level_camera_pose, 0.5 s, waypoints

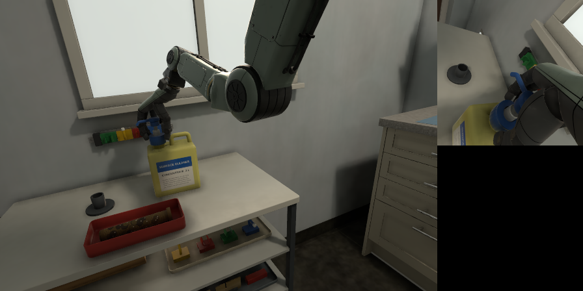R -231 199 728, 0 100 0, -93 0 37, 60, tips 19 16 149, 31 95 150, 8 95 150, -13 48 79. Camera 414, -3 33 94, 100 8 0
R442550432500600500407500537060t500500500i500500500m500500500r500500500

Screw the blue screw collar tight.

R442550432500600499408500539048t500505500i500493500m500493500
